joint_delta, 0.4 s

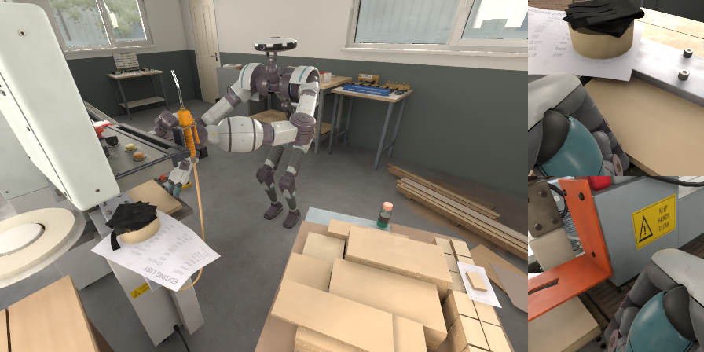R joints 78 31 -32 96 12 -81 102, 948 -253 917, 57 36 -74, 51 -86 -2, 0, tips 30 54 100, 26 60 154, 8 55 93. L joints 111 27 -75 70 50 -69 96, 1021 95 914, 20 -44 -87, -76 -64 15, 0, tips 29 -54 100, 27 -53 151, 9 -55 93. Torso joints 354. Base. Camera 1431 859 1461, -69 -51 -52, -58 81 -3

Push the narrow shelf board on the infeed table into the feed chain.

R525436463476456473526500t500500500i500499500m500500500 L502526499481522524464500t500499500i498487504m500501501 B500500500
